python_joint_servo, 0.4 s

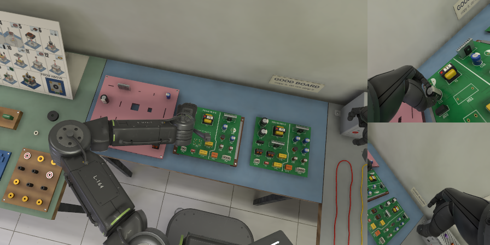R joints 153 59 -122 121 103 -69 44, 439 -201 356, 0 0 -100, 97 26 0, 29, tips 13 10 104, 12 68 105, 6 37 63, -8 34 56, -18 32 50. L joints 95 56 -116 124 38 -63 88, 486 195 52, 2 0 -100, -100 -3 -2, 11, tips 10 -23 103, 13 -55 105, 6 -37 53, -9 -36 47, -19 -35 43. Torso joints 668. Base. Camera 152 146 1009, 31 7 -95, 22 -98 0
right.servo_j([2.670, 1.027, -2.124, 2.111, 1.792, -1.199, 0.765])
right.gripper.move(0.029)
right.move_thumb(0.013, 0.010, 0.104)
right.move_index(0.012, 0.068, 0.105)
right.move_middle(0.006, 0.037, 0.063)
right.move_ring(-0.008, 0.034, 0.056)
right.move_little(-0.018, 0.032, 0.050)
left.servo_j([1.651, 0.984, -2.030, 2.173, 0.660, -1.094, 1.543])
left.gripper.move(0.011)
left.move_thumb(0.010, -0.023, 0.103)
left.move_index(0.013, -0.055, 0.105)
left.move_middle(0.006, -0.037, 0.053)
left.move_ring(-0.009, -0.036, 0.047)
left.move_little(-0.019, -0.035, 0.043)
torso.move(0.668)
base.move(0.000, 0.000, 0.000)

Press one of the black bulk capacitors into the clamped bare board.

right.servo_j([2.675, 1.030, -2.122, 2.115, 1.793, -1.202, 0.767])
right.gripper.move(0.030)
right.move_middle(0.006, 0.037, 0.062)
right.move_ring(-0.008, 0.034, 0.055)
right.move_little(-0.018, 0.033, 0.050)
left.servo_j([1.708, 1.021, -2.003, 2.214, 0.747, -1.126, 1.488])
left.gripper.move(0.015)
left.move_thumb(0.011, -0.020, 0.104)
left.move_index(0.012, -0.059, 0.105)
left.move_little(-0.018, -0.035, 0.043)
